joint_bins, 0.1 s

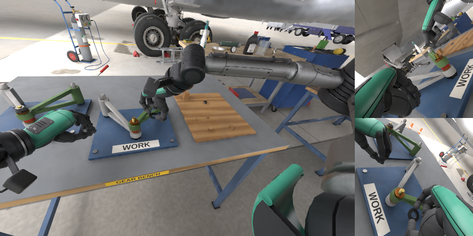R joints 137 69 -117 128 79 -58 42, 483 -177 90, 0 -1 -100, 93 36 0, 13, tips 17 27 107, 18 65 108, 6 44 65, -10 42 58, -22 41 53. L joints -67 125 64 119 -11 -10 101, 532 10 55, 36 -47 -80, -48 65 -59, 0, tips 15 -41 123, 21 -51 125, 4 -50 125, -12 -51 122, -27 -53 110. Torso joints 179. Base. Head -31 30. Camera 169 -47 373, 63 -45 -64, -51 -86 11

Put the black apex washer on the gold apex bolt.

124 115 132 121 131 131 129 0 128 128 128 128 128 128 128 128 128 128 128 128 128 128 128 128 128 128 128 128 128 128 0 128 128 128 128 128 128 128 128 128 128 128 128 128 128 128 128 128 128 128 128 128
